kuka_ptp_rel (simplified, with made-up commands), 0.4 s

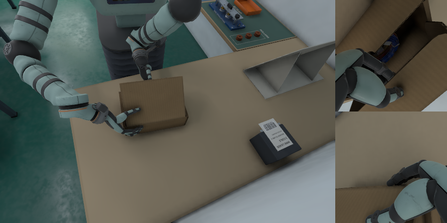R joints 50 41 -38 85 110 -70 102, 543 -62 94, -28 93 -23, 62 -1 -78, 60, tips 16 7 107, 18 73 107, 5 85 105. L joints 109 3 -124 119 89 -149 38, 418 6 135, 91 -1 42, -42 1 91, 0, tips 13 -33 103, 18 -44 105, 3 -44 105. Torso joints 229. Base. Camera 819 -87 628, -46 22 -86, 26 96 10

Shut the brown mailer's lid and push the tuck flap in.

R: PTP_REL {A1 -0.03, A2 0.03, A3 0.01, A4 0.07, A5 -0.01, A6 0.01, A7 0.02}
R: GRIP(55.8)
R: SET_thumb({thumb_x 0.4, thumb_y -6.9, thumb_z -1.3})
R: SET_index({index_x 0.2, index_y 4.4, index_z -1.6})
L: PTP_REL {A1 -0.13, A2 -0.04, A3 0.13, A4 -0.01, A5 -0.18, A6 0.16, A7 -0.28}
L: SET_thumb({thumb_x -0.6, thumb_y 4.1, thumb_z 2.7})
L: SET_index({index_x 0.3, index_y -1.4, index_z 1.0})
